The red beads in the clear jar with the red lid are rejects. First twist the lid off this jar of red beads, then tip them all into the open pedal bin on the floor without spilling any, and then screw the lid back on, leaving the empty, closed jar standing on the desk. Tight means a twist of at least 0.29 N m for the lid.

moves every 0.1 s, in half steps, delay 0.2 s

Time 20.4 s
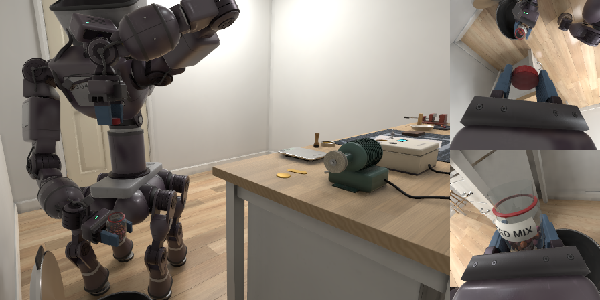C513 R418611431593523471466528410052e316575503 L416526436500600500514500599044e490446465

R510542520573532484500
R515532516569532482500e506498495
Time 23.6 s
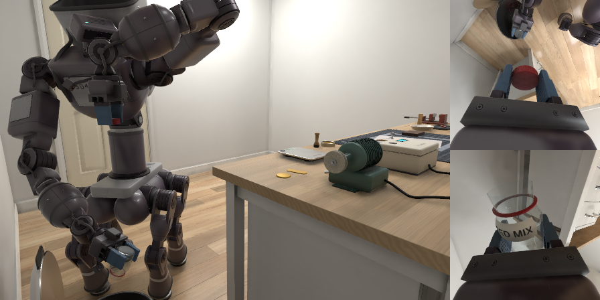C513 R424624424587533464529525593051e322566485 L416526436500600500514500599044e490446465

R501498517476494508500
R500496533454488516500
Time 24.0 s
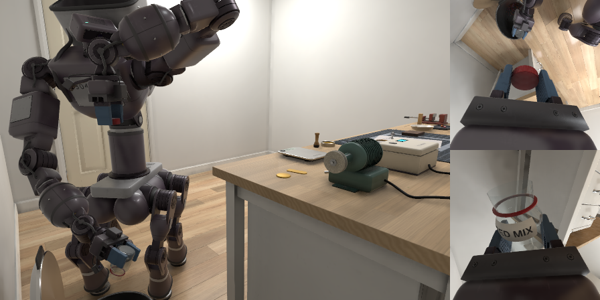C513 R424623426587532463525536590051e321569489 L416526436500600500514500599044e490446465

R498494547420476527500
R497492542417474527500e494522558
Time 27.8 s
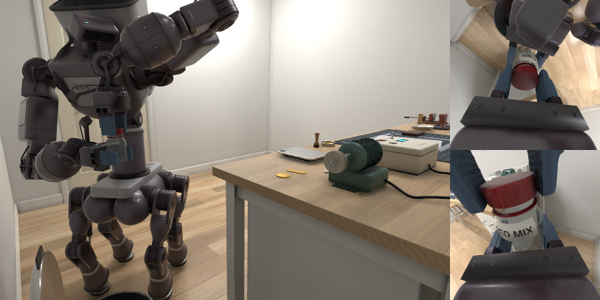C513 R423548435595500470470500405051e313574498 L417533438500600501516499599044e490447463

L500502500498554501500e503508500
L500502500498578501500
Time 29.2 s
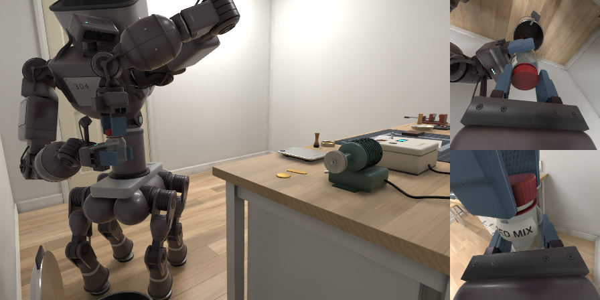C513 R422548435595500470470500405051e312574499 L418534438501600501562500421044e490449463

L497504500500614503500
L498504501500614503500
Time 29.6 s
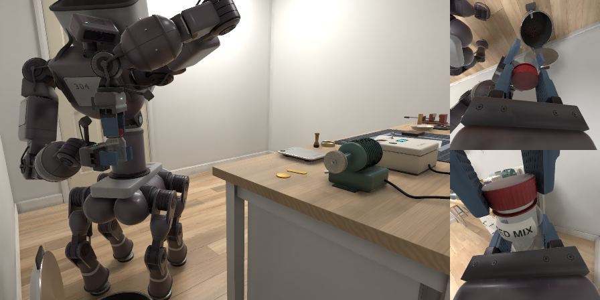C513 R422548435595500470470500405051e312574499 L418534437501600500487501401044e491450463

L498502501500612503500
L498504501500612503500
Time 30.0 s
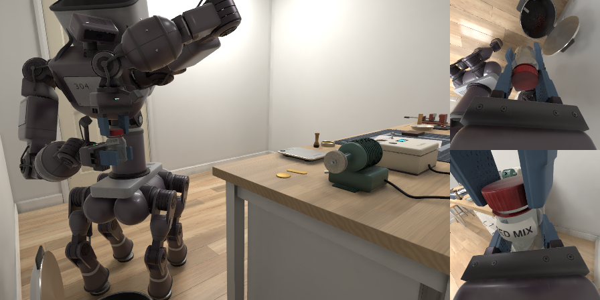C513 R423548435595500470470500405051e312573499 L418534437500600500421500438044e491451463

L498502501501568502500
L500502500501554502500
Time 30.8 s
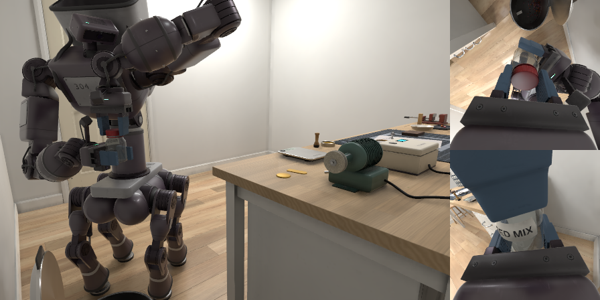C513 R423548434595500468468500405051e313574500 L418534437500600500401500511044e491451463

R501500502 L498502501501520502500
R500500500500498500500 L500500500500498500500
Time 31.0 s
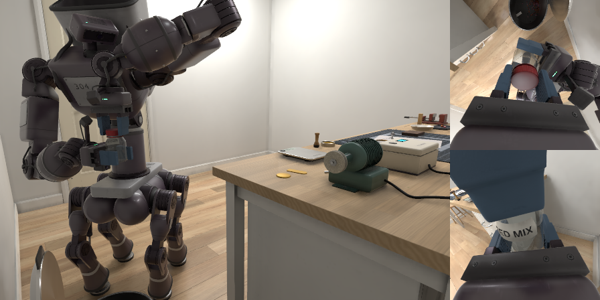C513 R423548434594500467467499406051e314574500 L418534437501600500402501519044e491451463

hold
hold
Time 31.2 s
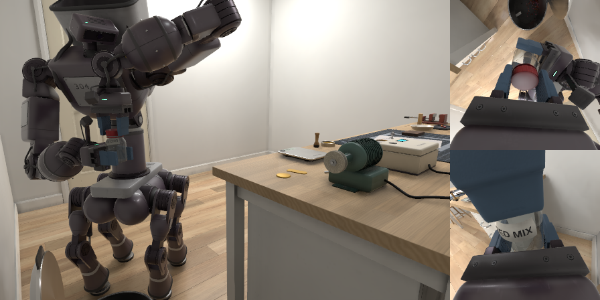C513 R423548434594500466466499406051e314574501 L418534437500600500402500521044e491451463

R500502500
hold
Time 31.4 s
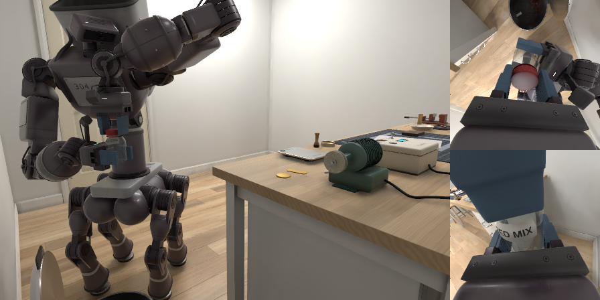C513 R423548434595500468468499405051e313574499 L418534437501600500402501518044e491451463

R500500500500502500514
hold
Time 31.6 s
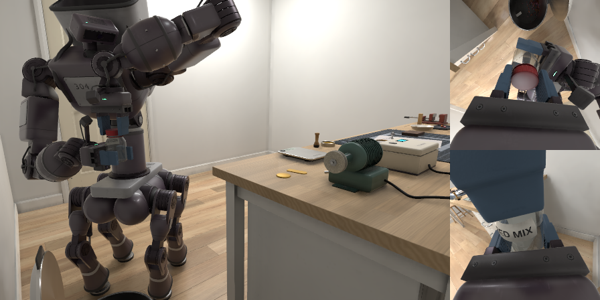C513 R423548434595500468468499405051e313574499 L418534437501600500402501518044e491451463

hold
hold
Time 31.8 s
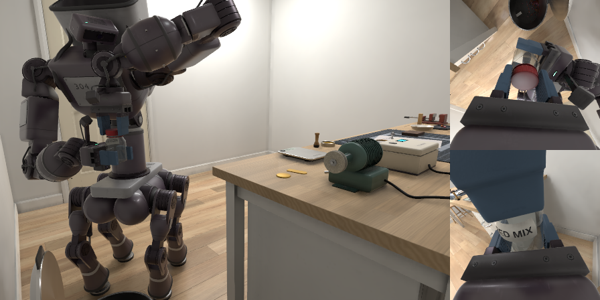C513 R423548434595500468468499405051e313574500 L418534437501600500402501519044e491451463

hold
hold
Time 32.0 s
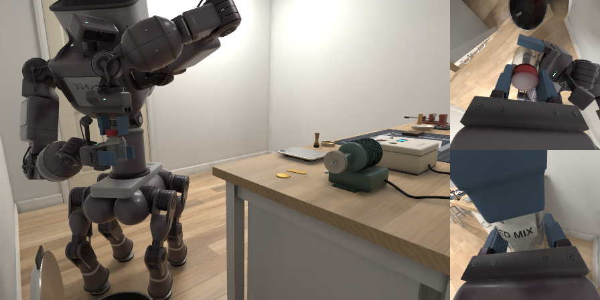C513 R423548434595500468468499405065e314574500 L418534437501600500402501518044e491451463

R496500501500500500528
R484500505
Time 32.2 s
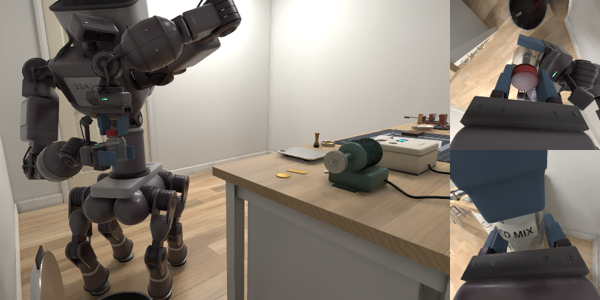C513 R423548434595500468468499405065e314574500 L418534437501600500402501518044e491451463

R466502511
R442502523
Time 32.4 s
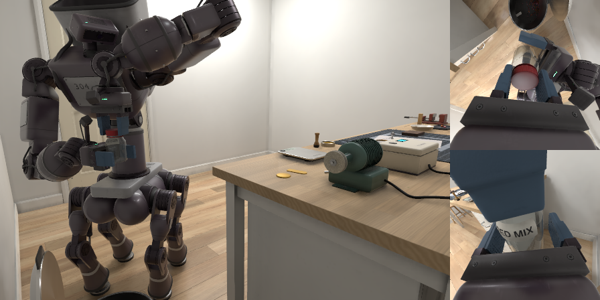C513 R421548435595500468468499405093e313574500 L418534437500600500402501518044e491451463

R424502529 L503498500
R430502527 L517490502500496500500
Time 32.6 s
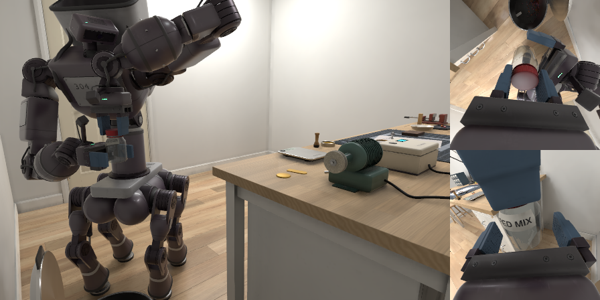C513 R416548437595500467467499405093e308575503 L418534437500600500402501518044e491451463

R451500518 L536480505500492500500
R477498510 L569464507500482500500
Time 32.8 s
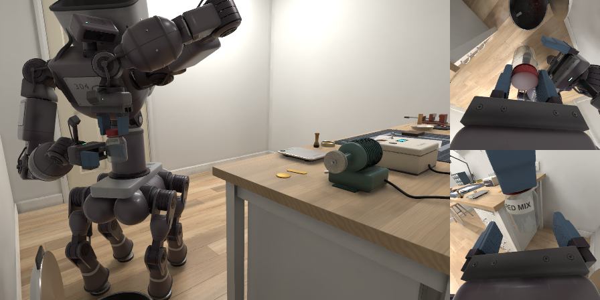C513 R408548440595500467467499405093e301576506 L419533437501600500401501517044e493451464

R492500503 L595454512500476500500
R500500500 L616448516500472500500
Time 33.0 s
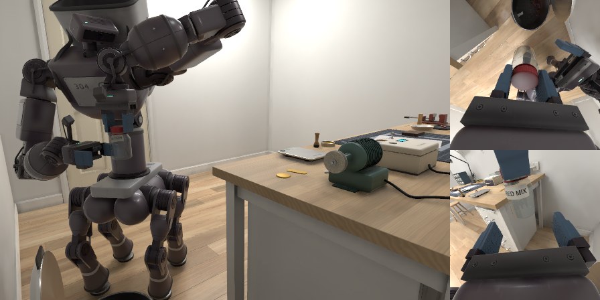C513 R405548441595500468468499405093e298576508 L425530438500600500401501512044e498452470

L624448520500470500500
L627452523500468500500
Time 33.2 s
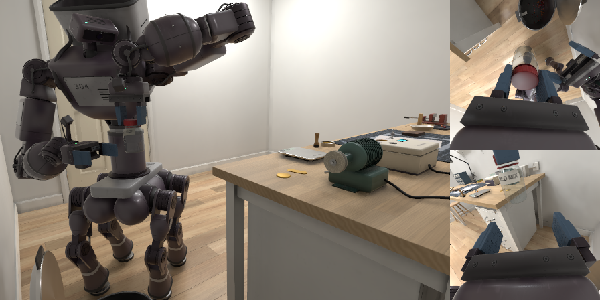C513 R405548441595500468468499405093e298576508 L436524440500600499400500502044e508456482

R500500500 L628456525500468500500e555564627
L631460525502468499500e540554621
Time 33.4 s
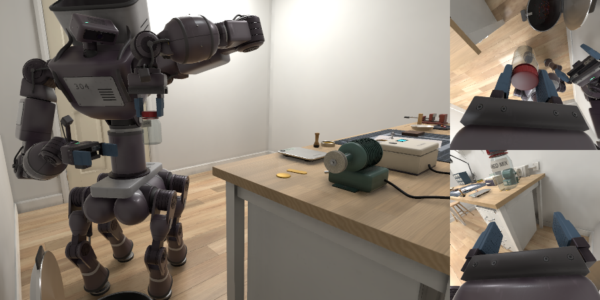C513 R405548441595500468468499405093e298576508 L449519442500600499400500491044e516463496

L632464527502468499500
L632470529502470499500
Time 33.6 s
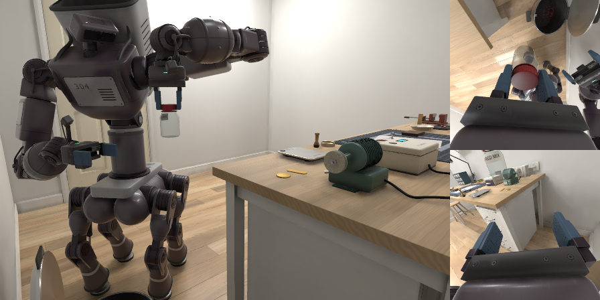C513 R405548441595500468468499405093e298576508 L462515444500600499402500480044e520469508

L635474530500470500500
L635480530500468500500e503536589
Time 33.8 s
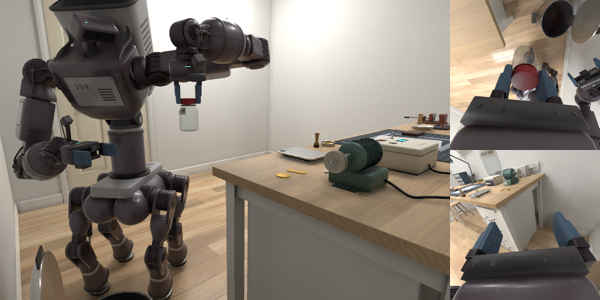C513 R405548441595500468468499405093e298576508 L475512447500600500405500469044e522475519

L634484530499468498500e497522578
L635490530500468497500e494496571
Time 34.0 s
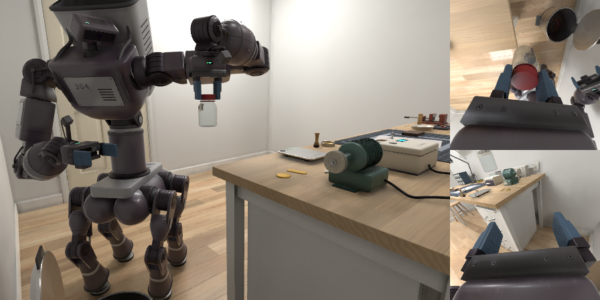C513 R405548441595500468468499405093e298576508 L489510451499600499409499459044e523479529

L635494527502468499500e493486559
L636500526502466499500e493490546
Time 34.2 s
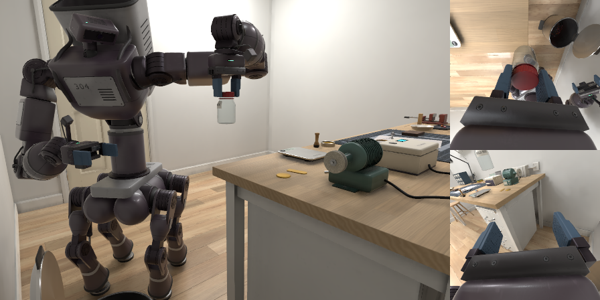C513 R405548441595500468468499405093e298576508 L502509454500600499414499449044e522480536

L636508526500466500500e494502535
L636514521499466498500e496502521
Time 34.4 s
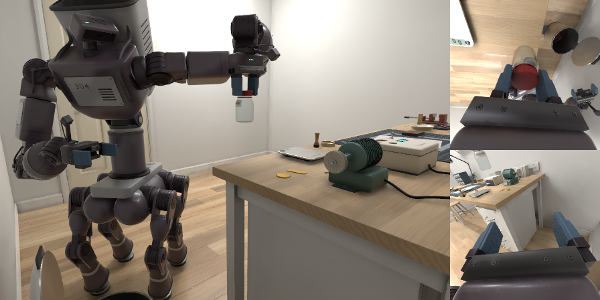C513 R405548441595500468468499405093e298576508 L512509456499600500419499442044e522479539

L636518521499466498500
L635526517500466497500
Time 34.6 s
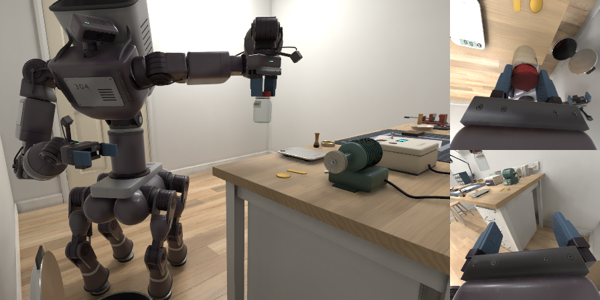C513 R405548441595500468468499405093e298576508 L529510459499600499428499430044e521479544

L634534510500466497500
L630540505500464497500
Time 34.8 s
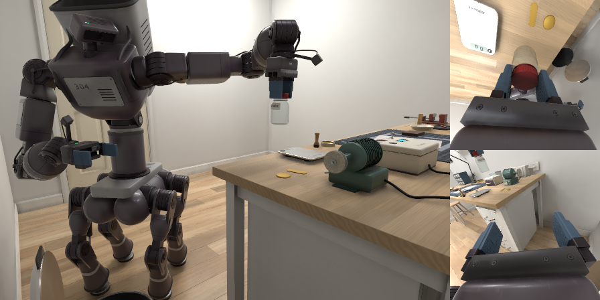C513 R405548441595500468468499405093e298577508 L543513461499600500437499422044e521480544

L628548499500464500500
L625558494500464500500e508500435
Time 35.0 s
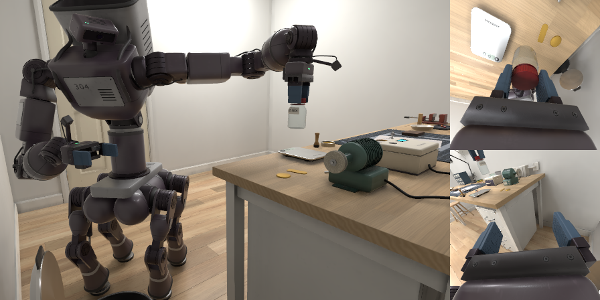C513 R405548441595500468468499405093e298577508 L556517463500600500447500415044e521480541

L620564488500464497500e507502421
L599568484499468496500e504512421
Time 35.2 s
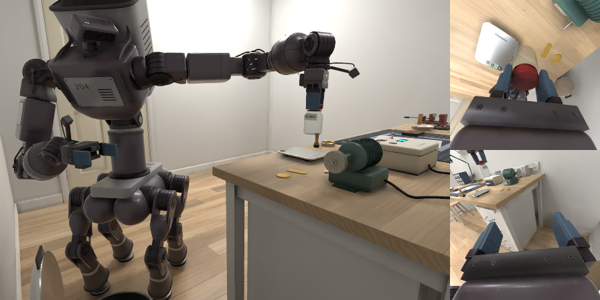C513 R405548441595500468468499405093e298577508 L569523462498600500458499409044e522481534

L576570484499476496500
L547566489500486497500
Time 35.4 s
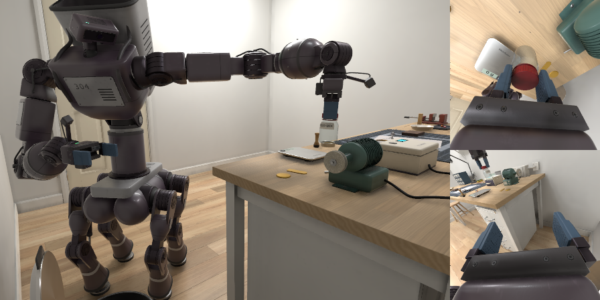C513 R405548441595500468468499405093e298576508 L577528462499600500467500406044e522481530

L522558493
L508544497500498497500
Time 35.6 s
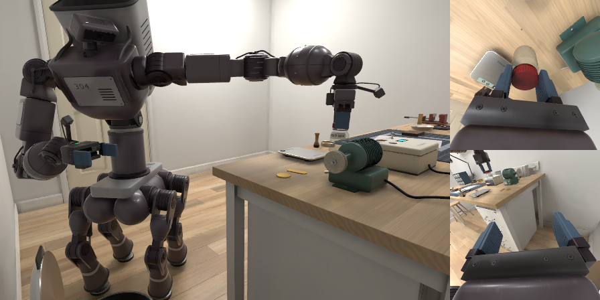C513 R405548441595500468468499405093e298576508 L584536461499600500474500403044e523483523

L503534500
L502520499
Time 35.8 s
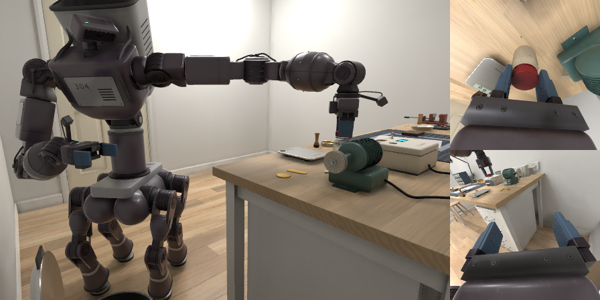C513 R405548441595500468468499405093e298576508 L585543460500600500475500403044e523487519

L502512499
hold
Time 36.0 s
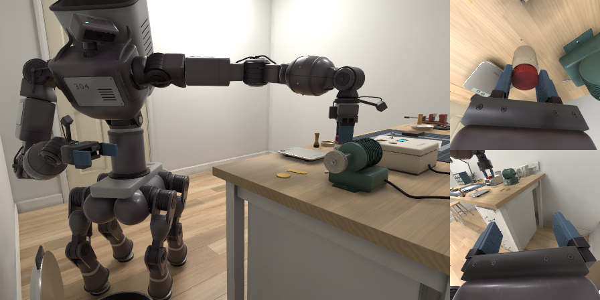C513 R405548441595500468468499405093e298576508 L585545460500600500476500403044e523488518

hold
hold
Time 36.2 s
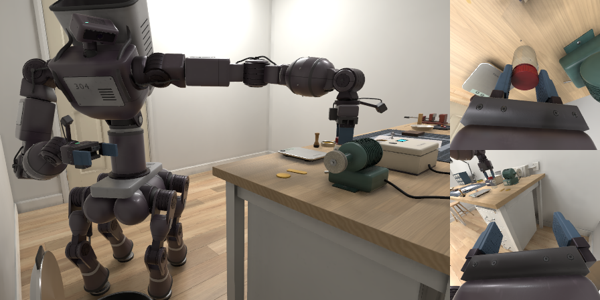C513 R405548441595500468468499405093e298576508 L585545460500600500476500403044e522489518

L500500500
hold
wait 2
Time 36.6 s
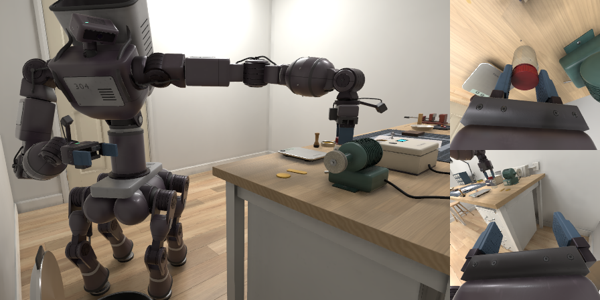C513 R405548441595500468468499405093e298576508 L585545460500600500476500403044e522488518

L502502499500500500514
hold
hold
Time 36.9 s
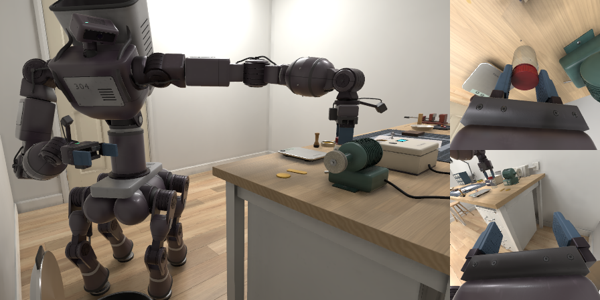C513 R405548441595500468468499405093e298576508 L585545460500600500476500403044e522488518

hold
L500500500
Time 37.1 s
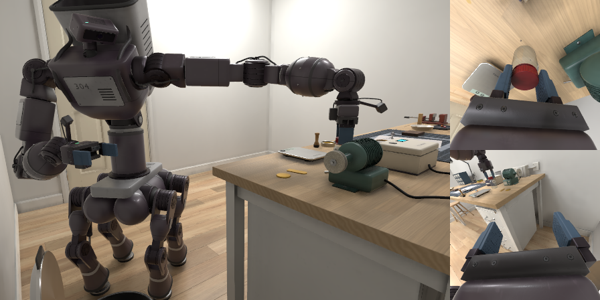C513 R405548441595500468468499405093e298576508 L585545460500600500476501403044e522488518

hold
L500496500500500500536
